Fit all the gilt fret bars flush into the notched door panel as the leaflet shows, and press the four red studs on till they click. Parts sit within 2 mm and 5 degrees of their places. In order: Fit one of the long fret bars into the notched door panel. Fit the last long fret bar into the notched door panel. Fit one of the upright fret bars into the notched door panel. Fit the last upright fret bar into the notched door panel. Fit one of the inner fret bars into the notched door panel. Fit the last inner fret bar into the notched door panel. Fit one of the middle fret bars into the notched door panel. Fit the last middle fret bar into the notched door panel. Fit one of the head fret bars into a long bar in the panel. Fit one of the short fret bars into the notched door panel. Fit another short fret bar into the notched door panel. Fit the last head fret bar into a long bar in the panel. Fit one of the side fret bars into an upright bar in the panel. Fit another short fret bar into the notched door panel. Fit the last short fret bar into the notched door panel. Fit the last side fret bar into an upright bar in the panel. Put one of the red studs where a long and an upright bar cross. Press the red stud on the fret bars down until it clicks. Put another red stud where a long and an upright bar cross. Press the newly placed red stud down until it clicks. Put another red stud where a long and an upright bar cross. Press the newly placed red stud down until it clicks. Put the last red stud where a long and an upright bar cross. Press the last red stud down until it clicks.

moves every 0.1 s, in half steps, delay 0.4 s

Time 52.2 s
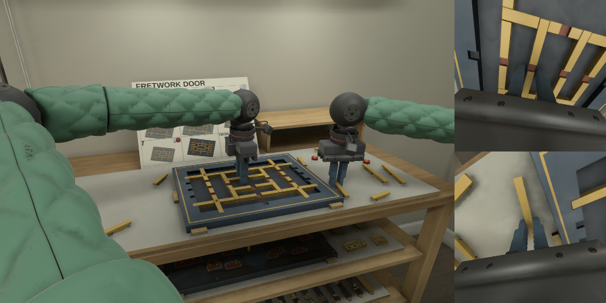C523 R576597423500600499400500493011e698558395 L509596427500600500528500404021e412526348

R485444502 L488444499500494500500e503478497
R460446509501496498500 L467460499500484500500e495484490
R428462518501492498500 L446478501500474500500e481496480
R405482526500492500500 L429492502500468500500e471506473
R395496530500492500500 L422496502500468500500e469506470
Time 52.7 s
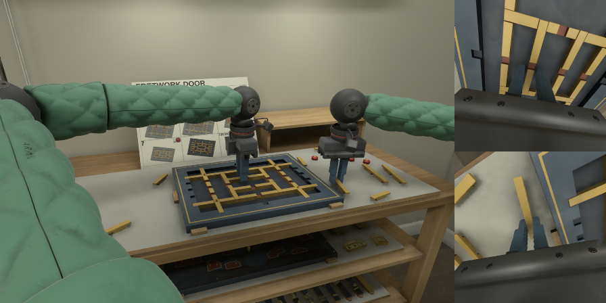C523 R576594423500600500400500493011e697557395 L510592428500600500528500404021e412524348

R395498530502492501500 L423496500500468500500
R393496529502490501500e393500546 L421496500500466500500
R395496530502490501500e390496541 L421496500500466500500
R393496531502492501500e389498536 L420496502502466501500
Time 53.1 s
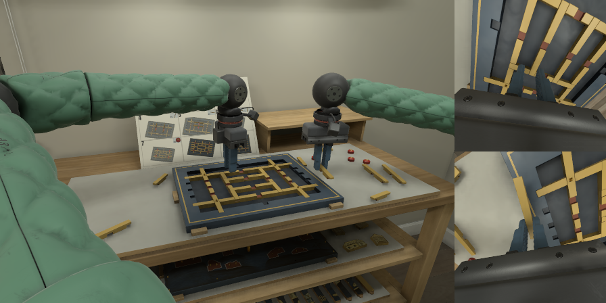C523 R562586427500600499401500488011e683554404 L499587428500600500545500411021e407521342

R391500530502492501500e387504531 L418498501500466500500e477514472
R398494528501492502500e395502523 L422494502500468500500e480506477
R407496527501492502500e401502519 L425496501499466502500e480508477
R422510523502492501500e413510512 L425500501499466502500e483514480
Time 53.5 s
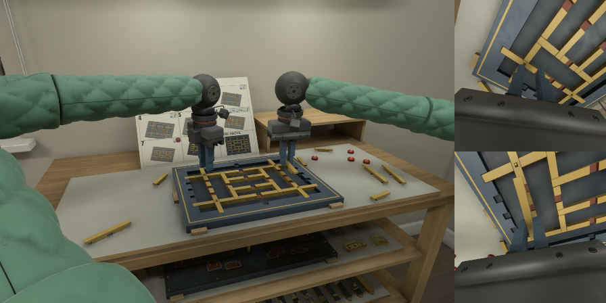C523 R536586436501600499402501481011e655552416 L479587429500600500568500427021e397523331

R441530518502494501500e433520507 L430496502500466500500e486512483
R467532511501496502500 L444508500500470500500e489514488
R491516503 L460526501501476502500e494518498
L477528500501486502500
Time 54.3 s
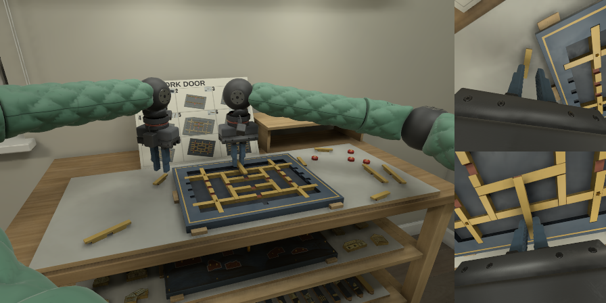C523 R507592444500600500404500472011e630554420 L451590430500600500593500464021e389524320

hold
hold
R504496499 L506494500
R506496500
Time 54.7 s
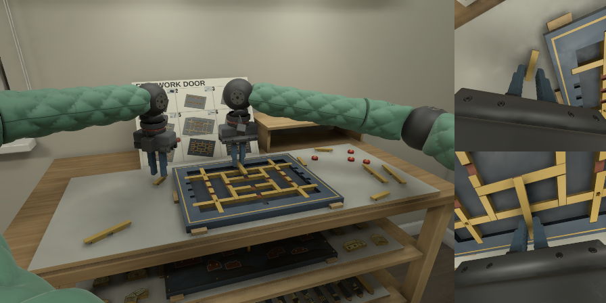C523 R507592444500600500404500472011e630554420 L449592430500600500594500467021e388525319

hold
hold
L502496499
hold
R502498499 L502506499
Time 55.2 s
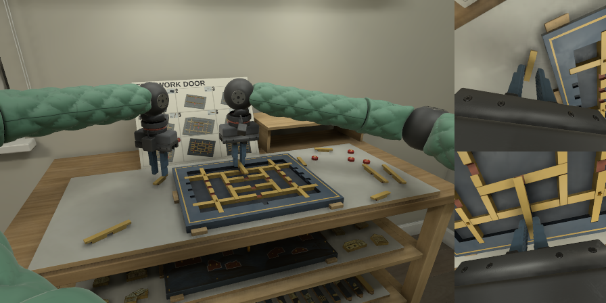C523 R508591444500600500404500472011e631554420 L450591430500600500594500467021e388525319

R502500499 L502518499
R501506498 L502522499
R501508498 L502520499
R502508499 L502514499
R502508499
R502508499
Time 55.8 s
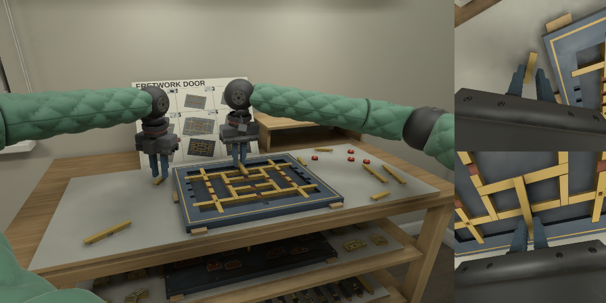C523 R508592444500600500404500472011e631554420 L450594430500600500594500467021e388526320

R502508499
R502506499
R502502499
hold
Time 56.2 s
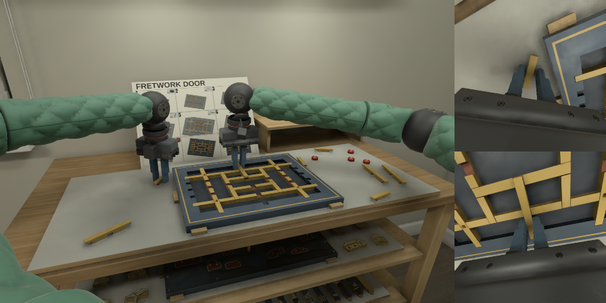C523 R508595444500600500404500472011e631555420 L450597430500600500594500467021e388528320

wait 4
L501498498
hold
hold
hold
R502502499500500500510 L502496499500500500479
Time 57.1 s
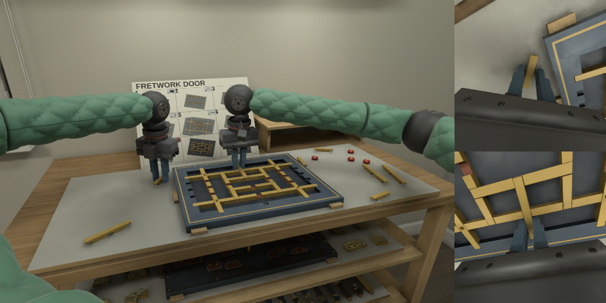C523 R508595444500600500404500472011e631556420 L450597430500600500594500467021e388528320

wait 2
R502500499
R502490499 L502488499
R502466499 L502466499
R510446501500500500496 L506446495501504502500e510482509
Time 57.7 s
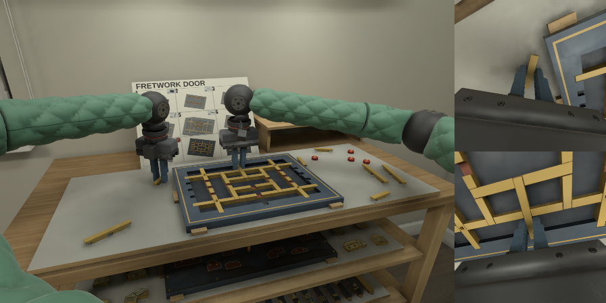C523 R508596444500600500404500472022e631556420 L450597430500600500594500467011e388528320

R534450506500502500500 L517444486499514502500e510476507
R560470516500506500500 L528456477500524500500
R582488524500508500500e563500491 L538476471500530500500
R595496530500508500500e575502487 L543492467500532500500
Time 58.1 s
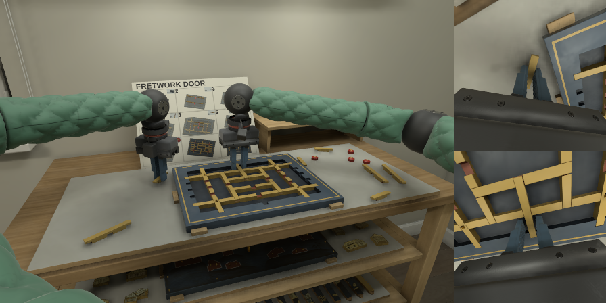C523 R508593444500600500404500472021e631555420 L450595430500600500594500467011e388527320

R604498530500508500500e578508483 L546498464500534500500e503506509
R602496530500508500500e574510482 L546494464500534500500e503500509
R600496528500508500500e568508481 L547496462498532499500
R598498527500508500500e564508479 L547498462498532499500
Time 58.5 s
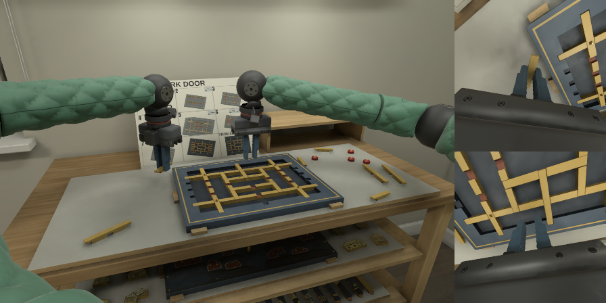C523 R519586447500600500403500475017e641552419 L455586426500600500588500452011e388523318

R596498528500508500500e565504478 L546498464500534500500
R581506524500506500500 L544500463500534500500
R559520518500506500500 L544496463498532499500
R540528512 L544494463500534500500e508498517
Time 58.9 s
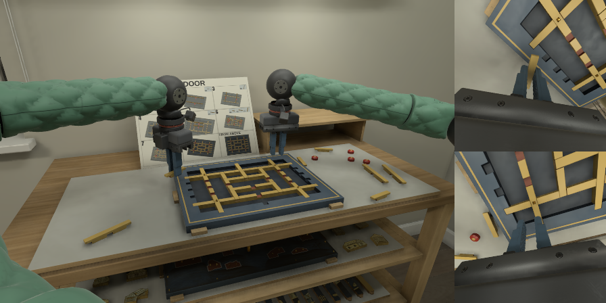C523 R544586455500600500402500482017e664552413 L466586417500600500571500429011e388522318

R520520504 L541498466500534500500e508500517
R504504499 L536504469501530498500e506506514
L526526476499524498500
L517534484500518500500
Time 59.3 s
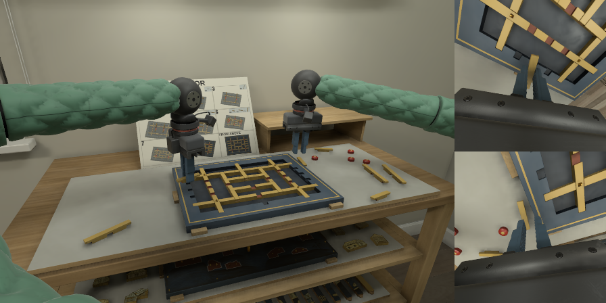C523 R559589460500600500401500487017e673553409 L475586410499600500553500415011e388523318

L509524490500510500500
R501496498
hold
hold
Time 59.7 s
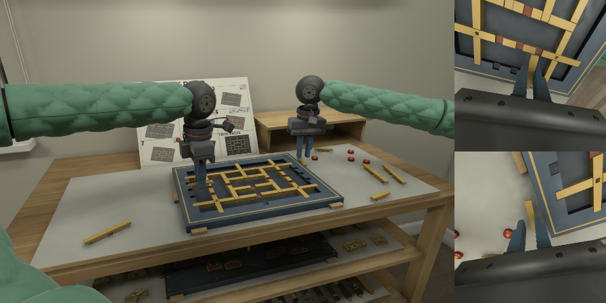C523 R562592461500600500401500487017e675554408 L483589404500600500531500405011e389525320

hold
hold
R497498497 L498498499
L496500499
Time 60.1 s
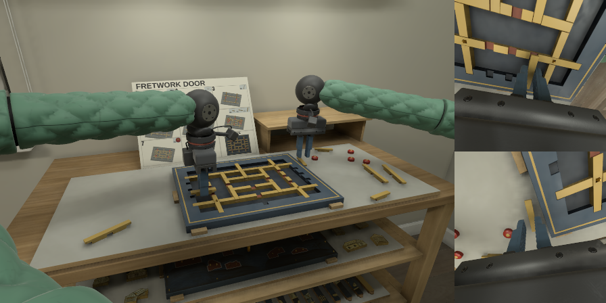C523 R562592461500600500401500487017e675554408 L484591403500600500528500404011e389525320

hold
hold
hold
R498498499500502500500 L501498496
R496502499 L501502496
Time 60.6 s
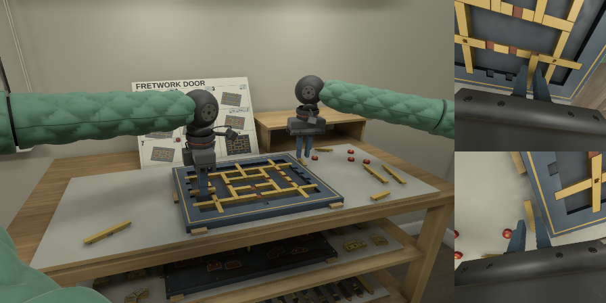C523 R561592461500600500401500487017e675554408 L483592403500600500528500404011e389525320

R496510499 L501506498
R499518498 L501508498
R501520498 L501510498
R501518498 L501510498
R501510498 L501510498
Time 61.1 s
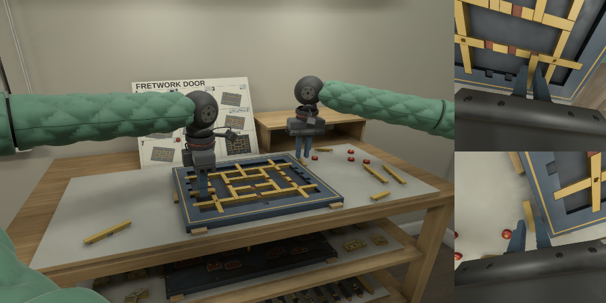C523 R561593461500600500401500488017e675555408 L483593403500600500528500404011e389526320

L501508498
L501504498
R499496498
hold
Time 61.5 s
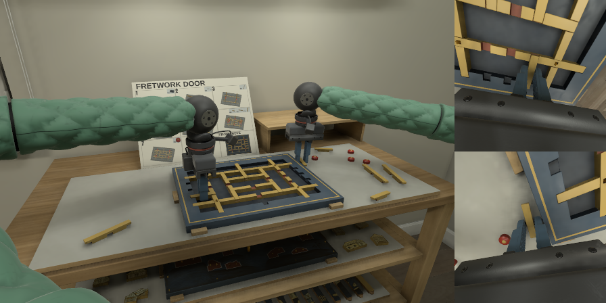C523 R561597461500600500401500488017e675556408 L483595403500600500528500404011e389527320

hold
R501496498500500500483 L501504498500500500510
hold
hold
hold
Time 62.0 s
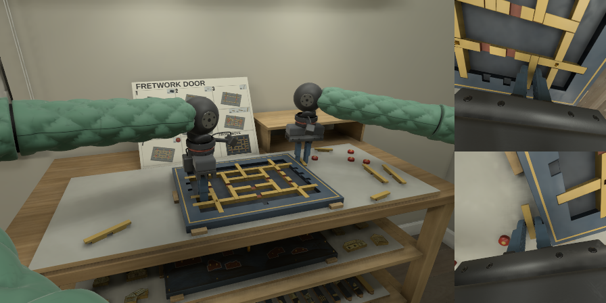C523 R561597461500600500401500488017e675557408 L483595403500600500528500404011e389527321

R501492498 L501496498
R501472498 L501472498e505488504
R497450497500502500500 L495446496500498500500
R481442488500512500500 L478446483500492500500
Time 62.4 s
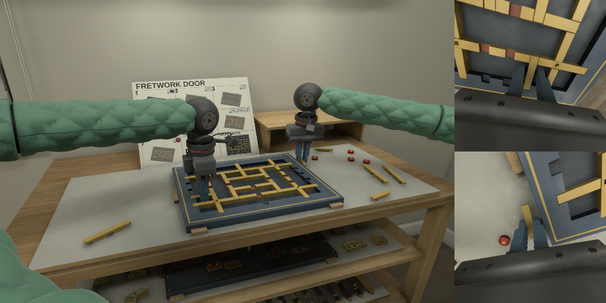C523 R561597461500600500401500488011e675557408 L483596403500600500528500404022e389527321

R461452478501524498500 L457466469500488500500
R438472469501532498500 L436486454500484500500e466506440
R427490464500534500500 L422496446500482500500e459514425
R424498461500534500500 L416498444500480500500e458518417
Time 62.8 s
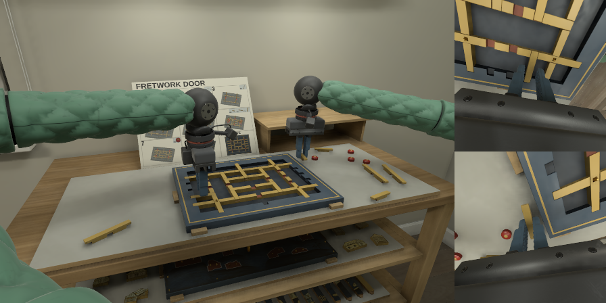C523 R560591461500600500401500490011e674555408 L483589403500600500530500404021e389524320

R426498461500534500500 L419498443500480500500e462520416
R426498461499536502500 L419496443500480500500e465522413
R428496462499536502500 L421496443500482500500e471520414
R426498460500536500500 L419496443499482502500
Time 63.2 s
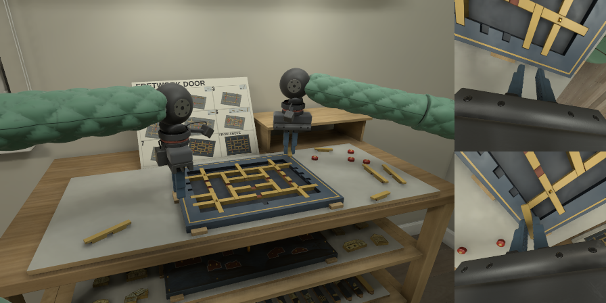C523 R547586454500600500401500514011e665552412 L468587393500600500541500409021e381525305

R428498462500534500500 L423498444499480502500
R428498462500534500500 L426498447498480499500
R430498463499534502500e430498513 L434500454498482499500
R430498463499536502500 L451516463499486502500e492520450
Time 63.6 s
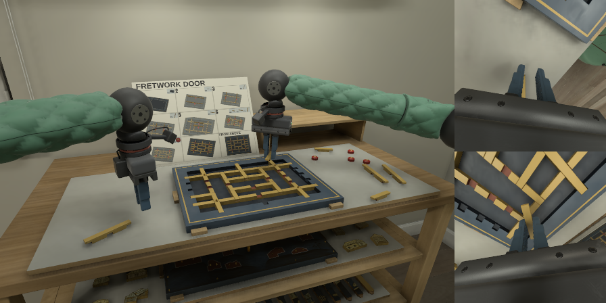C523 R528586445500600500410500543011e649552417 L448586379500600501556501417021e371530278

R428496462500536500500 L464532473499488502500e495518467
R426496461500534500500 L483522487e498506487
R428500462500534500500 Le500506506
R428496462501536502500
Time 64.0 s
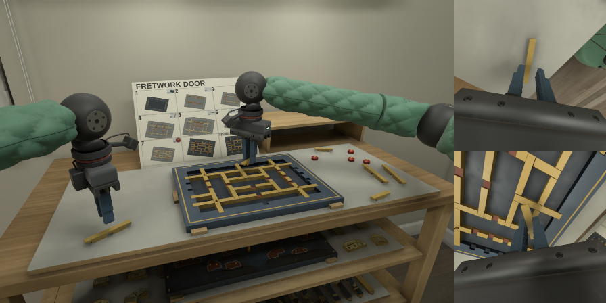C523 R511586436500600500424500566011e635551420 L433588369500600500566500425021e368536261

R429494465501536502500
R432498463500534500500
R437500465500534500500
R452518473500528500500
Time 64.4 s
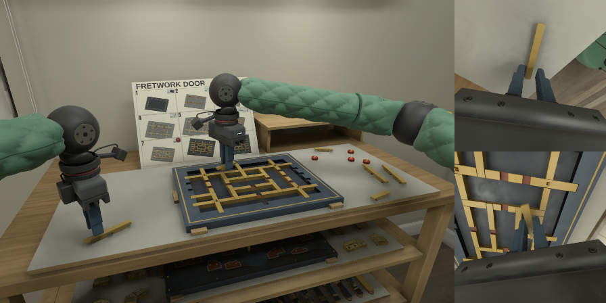C523 R497586429500600500442501581011e623550421 L430592367500600500568500427021e367537258

R470534483499520502500
R486526492499512502500
L502496499
hold
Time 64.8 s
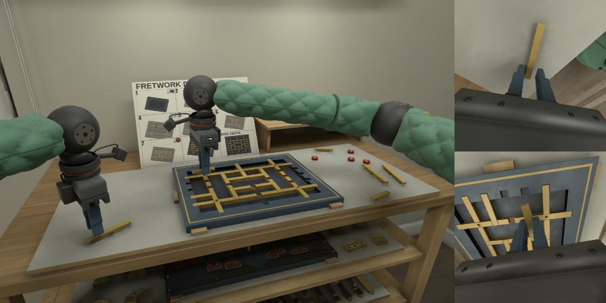C523 R481588421501600500467500594011e606551420 L430592367500600500568500427021e367537258

hold
hold
hold
R504498499
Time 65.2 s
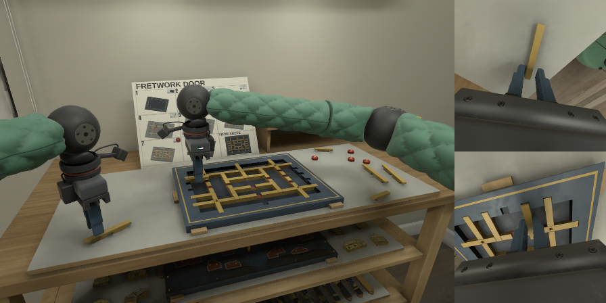C523 R479592421500600500472500596011e604554420 L430592367500600500568500427021e367537258

L504496499
R504496499
hold
hold
hold
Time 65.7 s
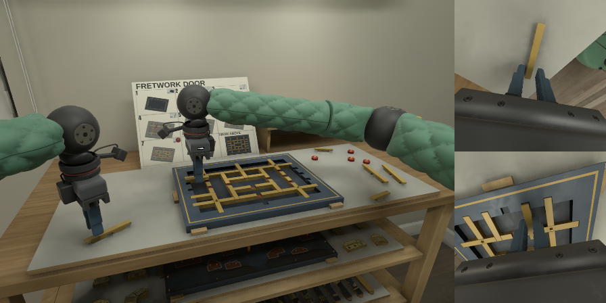C523 R479592421500600500472500596011e604554420 L430592367500600500568500427021e367537258

R502500499 L504508499
R501502498 L504520501500498500500
R501506498 L504524501
R502508499 L502520499
R502508499 L503510497
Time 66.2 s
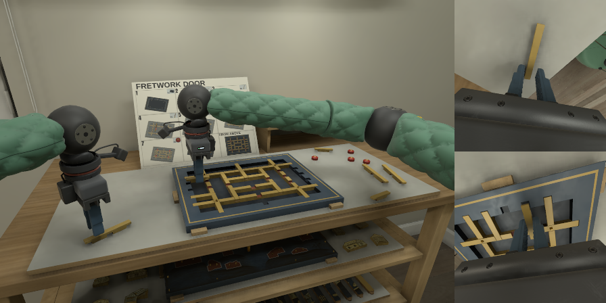C523 R479592421500600500472500596011e605554420 L430592367500600500568500427021e367537258

R502508499
R503508497502500501500 L502496499
R502512499
R502506499500500500500
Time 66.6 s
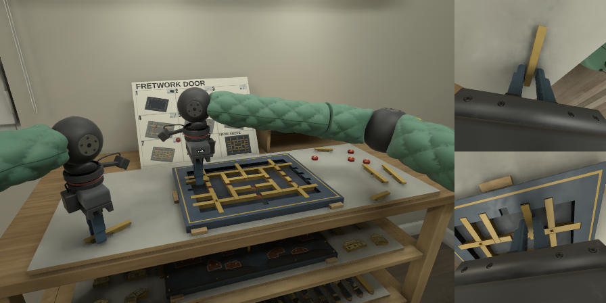C523 R479594421500600499472500596011e605555420 L431597367500600500569500428021e367539259

hold
hold
R502504499500500500510 L502496499500500500479
hold
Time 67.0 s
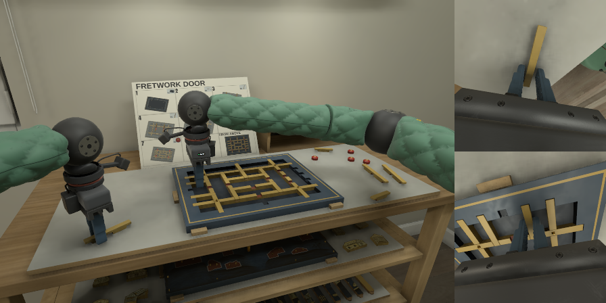C523 R479595420500600500472500596011e605556420 L431597367500600500569500428021e367539259

hold
hold
R502484499 L502484499
R502458501 L502460501
R515446500500506500500 L515444505500494500500e504476520
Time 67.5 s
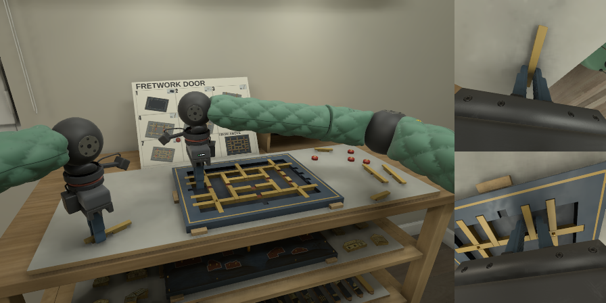C523 R479596420500600500472500596022e605556420 L431597367500600500569500428011e367539259

R542456500500518500500e524480503 L542444512500484500500
R570476504500530500500 L572460523499474502500
R590488508500534500500 L593482531499468502500
R602496509500536500500 L604494535500466500500
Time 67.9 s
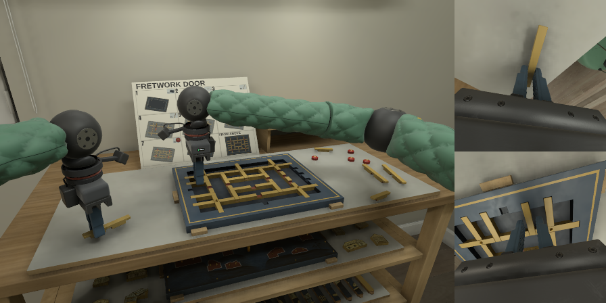C523 R479591421500600500472500596021e605554420 L431592368500600500569500428011e367538259

R604498508500538500500 L606496535501466498500e526474603
R601498505500536500500 L604498535501466498500e533470606
R603496505498536499500 L605498533502466501500e537472607
R606496508498538499500 L609498534502466501500e543474609
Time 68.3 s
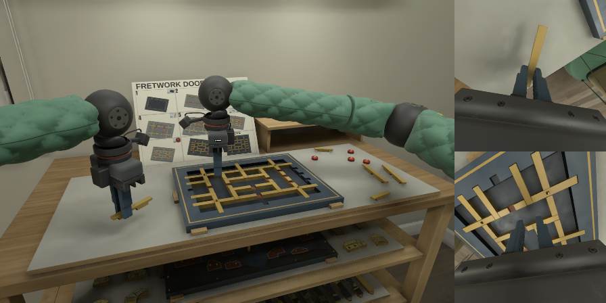C523 R495586422500600500495500600021e617552421 L447586373499600500583500444011e370531272

R603496510500536500500 L606496536501466498500e550476606
R604498508500536500500 L606496536501466498500e556478606
R602498507498536499500 L604496535500466500500e559480603
R602498507498536499500 L604498535500466500500e566482603
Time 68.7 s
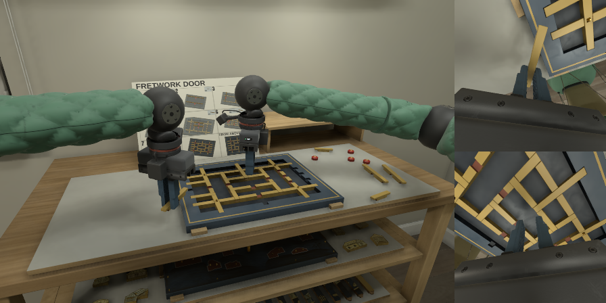C523 R520586424500600500526500597021e644553418 L473586382499600500595501470011e379522299

R600496507501536498500 L604498535500466500500e567484597
R602496507501536498500 L601498534502466499500e571486590
R600496507500536500500 L593498532502466499500e570490581
R600496507500536500500 L578508527500470500500e561498570
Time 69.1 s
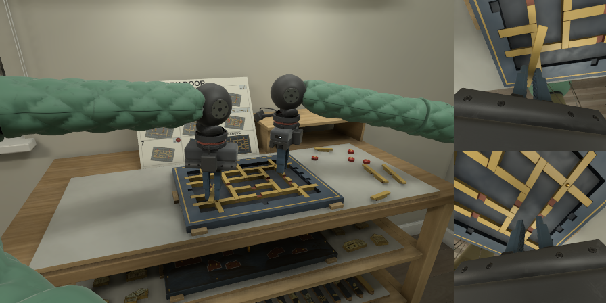C523 R543587426499600500552500586021e666554412 L496586391499600499600501496011e392516322

R598498506500536500500 L555528518500478500500e546512555
R600498507500536500500 L533532510501484498500e530520538
R600496507499536498500 L512516501
R598496506499536498500 L501500498
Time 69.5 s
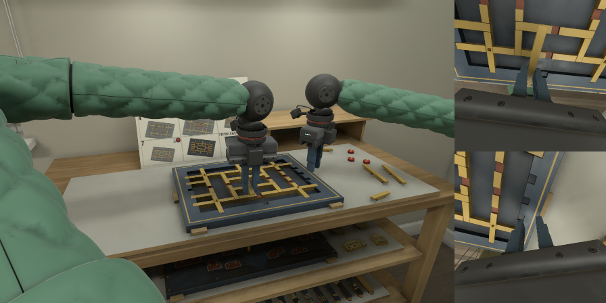C523 R566586428500600500573500568021e687554402 L517587398499600499598501521011e407512339

R598496506500538500500
R600496507500538500500e568496439
R594496507500536500500e559496442
R574508505500532500500e542500456
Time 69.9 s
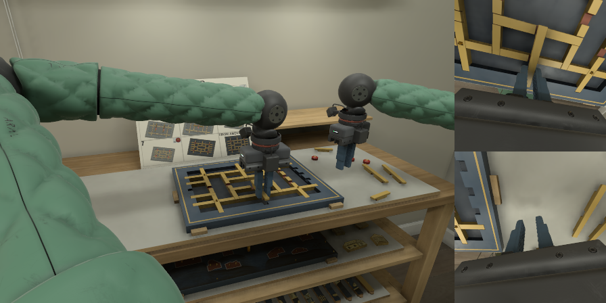C523 R588587430500600500589500545021e705554389 L521591400500600500596500528011e411513343

R555528504501526498500
R533528501501518498500
R513512500
hold
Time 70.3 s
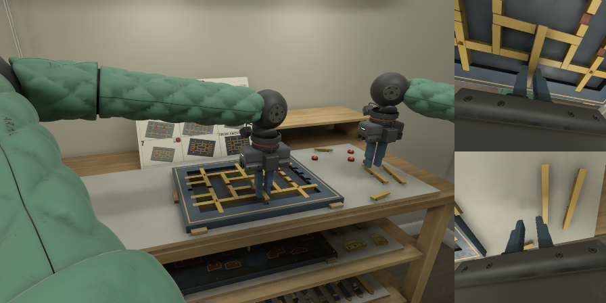C523 R606587432499600500598501522021e716553378 L521591400500600500596500528011e411513343

hold
hold
hold
hold
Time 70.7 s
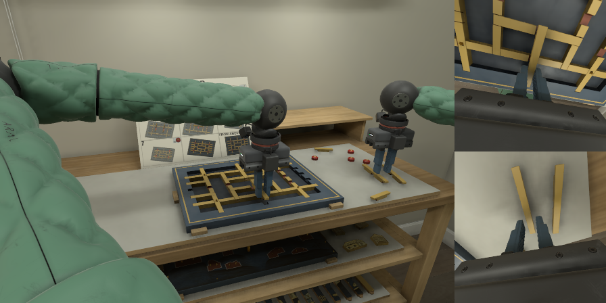C523 R612592432500600500599500512021e722554372 L521591400500600500596500528011e410514343

R497496497 L497498497
R495496496
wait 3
R499508498 L499500496
R499520498 L500502494502498501500
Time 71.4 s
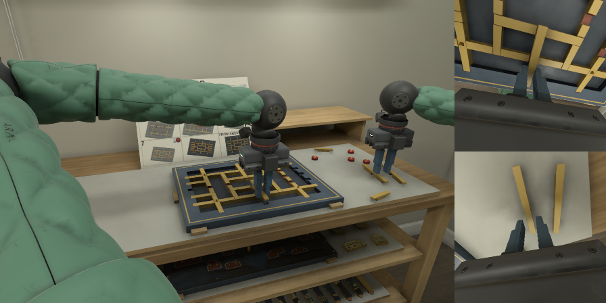C523 R612592432500600500599500512021e722554373 L521591399500600500596500528011e410514343

R498522499 L499506496
R498518499 L499508498
R499510498 L499510498
L499510498
